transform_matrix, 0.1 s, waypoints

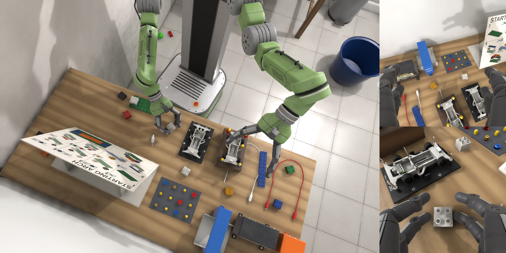R 554 196 34, 27 65 -71, 92 -38 0, 38, tips 18 -27 146, 18 27 146, -18 27 147, -18 -27 147. L 599 512 361, 68 -12 -72, -18 -98 0, 126, tips 18 74 147, 18 -74 147, -18 -74 147, -18 74 147. Base. Camera 861 418 1088, -31 -14 -94, -52 85 5
right matrix: 0.271 0.925 0.266 0.554 0.656 -0.380 0.652 0.196 0.705 -0.002 -0.710 0.034; gripper: 0.038; thumb: 0.018 -0.027 0.146; index: 0.018 0.027 0.146; middle: -0.018 0.027 0.147; ring: -0.018 -0.027 0.147
left matrix: 0.707 -0.177 0.685 0.599 -0.126 -0.984 -0.124 0.512 0.696 0.002 -0.718 0.361; gripper: 0.126; thumb: 0.018 0.074 0.147; index: 0.018 -0.074 0.147; middle: -0.018 -0.074 0.147; ring: -0.018 0.074 0.147
base: 0.000 0.000 0.000

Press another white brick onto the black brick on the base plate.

right matrix: 0.278 0.921 0.274 0.555 0.651 -0.390 0.651 0.197 0.706 -0.003 -0.708 0.032; gripper: 0.033; thumb: 0.018 -0.024 0.145; index: 0.018 0.024 0.146; middle: -0.018 0.023 0.147; ring: -0.018 -0.024 0.147
left matrix: 0.705 -0.178 0.687 0.599 -0.124 -0.984 -0.128 0.512 0.699 0.005 -0.715 0.362
